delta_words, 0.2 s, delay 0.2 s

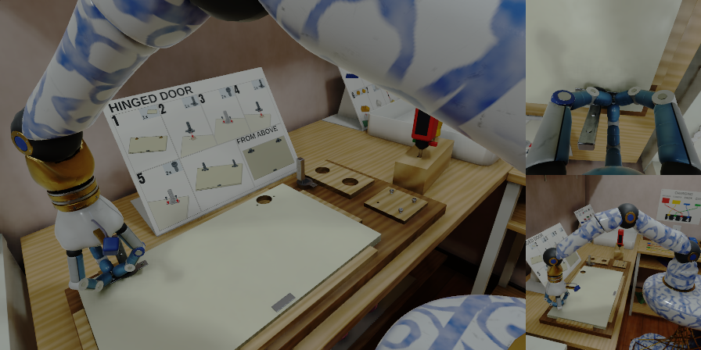R -279 368 372, 0 100 1, -97 0 -26, 6, tips 0 -11 132, 10 6 132, -9 5 132. Base. Camera 416, -4 48 88, 100 9 0

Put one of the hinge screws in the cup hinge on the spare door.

R down 1 tipaway 0 open 12t500494500i506504500m493504500
